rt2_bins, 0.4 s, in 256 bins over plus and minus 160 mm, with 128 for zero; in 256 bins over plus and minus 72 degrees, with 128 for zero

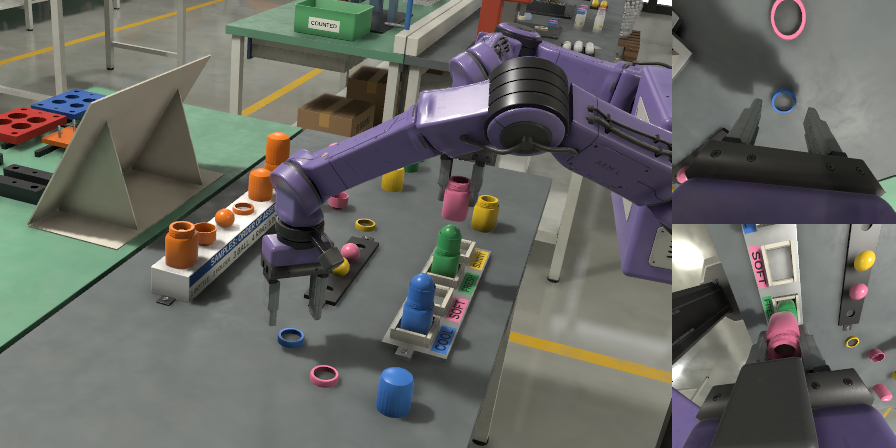R 390 19 176, -1 0 -100, 100 -6 -1, 41. L 588 287 51, 0 0 -100, 80 60 0, 60. Base. Camera 318 1276 682, 19 -88 -42, -96 -25 9

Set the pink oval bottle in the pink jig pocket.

0 134 170 82 128 128 126 160 128 128 128 128 128 128 93 128 128 128
